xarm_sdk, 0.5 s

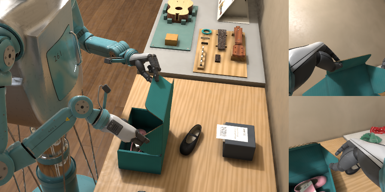R 413 -146 991, 43 53 -73, 77 -63 -1, 21, tips 15 22 125, 15 73 126, 6 43 74. L 422 60 1067, 53 -71 -47, -66 0 -75, 0, tips 16 -38 124, 16 -56 126, 7 -45 63. Base. Camera 580 -946 1801, -15 77 -62, 98 19 0
right.set_servo_cartesian([413.1, -145.8, 990.8, -179.2, -43.1, 50.1])
right.set_gripper_position(186)
right.move_thumb(15.3, 22.3, 124.7)
right.move_index(15.3, 73.2, 125.7)
right.move_middle(6.4, 43.4, 73.8)
left.set_servo_cartesian([421.7, 60.3, 1067.3, -122.1, -28.0, -126.9])
left.set_gripper_position(0)
left.move_thumb(16.2, -38.3, 124.0)
left.move_index(16.1, -55.6, 125.7)
left.move_middle(6.6, -44.7, 62.7)
base.move(0.0, 0.0, 0.0)

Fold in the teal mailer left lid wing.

right.set_servo_cartesian([418.2, -179.3, 1025.4, -202.1, -49.7, 80.4])
right.set_gripper_position(87)
right.move_thumb(15.4, 32.0, 123.3)
right.move_index(15.3, 64.5, 124.3)
right.move_middle(6.4, 43.6, 73.7)
left.set_servo_cartesian([402.0, 123.5, 1087.1, -129.8, -31.5, -129.8])
left.set_gripper_position(91)
left.move_thumb(15.6, -29.2, 123.9)
left.move_index(15.2, -64.8, 125.4)
left.move_middle(6.6, -43.7, 69.1)
base.move(-0.2, -0.1, 0.0)
